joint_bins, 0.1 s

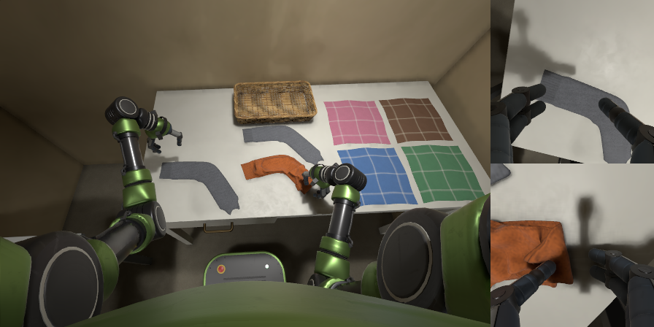R joints 23 -13 111 35 -77 118, 411 -295 830, 1 0 -100, -80 -60 -1, 40, tips 0 -29 146, 12 28 146, -12 28 146. L joints 15 20 88 42 -104 102, 584 280 927, 0 0 -100, 25 -97 0, 65, tips 0 42 146, 12 -40 147, -12 -40 147. Torso joints 677. Base. Head -3 62. Camera 98 -3 1663, 47 -2 -88, -5 -100 0

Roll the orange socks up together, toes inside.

127 129 128 123 124 131 81 128 128 128 128 128 128 128 128 128 128 128 128 128 128 128 132 128 128 128 128 128 128 128 128 128 128 128 128 128 128 128
